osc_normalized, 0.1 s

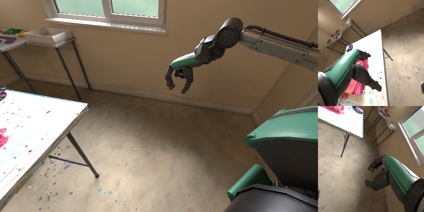R 402 -331 221, 0 -1 -100, 94 35 -1, 32, tips 15 23 124, 23 70 125, 6 71 125, -10 40 66, -22 40 59. L 397 322 218, 0 -1 -100, -93 37 0, 96, tips 15 12 123, 21 -106 124, 4 -106 125, -13 -107 122, -28 -104 102. Base. Head -33 38. Camera 110 -48 491, 61 -43 -67, -54 -84 5

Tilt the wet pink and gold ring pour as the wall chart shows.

[0.000, 0.000, 0.000, 0.000, 0.000, 0.000, 0.33, 0.000, 0.000, 0.000, 0.000, 0.000, 0.000, 0.000, 0.000, 0.000, 0.000, 0.000, 0.000, 0.000, 0.000, 0.000, 0.000, 0.000, 0.000, 0.000, 0.000, 0.000, -1.00, 0.000, 0.000, 0.000, 0.000, 0.000, 0.000, 0.000, 0.000, 0.000, 0.000, 0.000, 0.000, 0.000, 0.000, 0.000, 0.102, -0.006, 0.086, 0.000, 0.000]
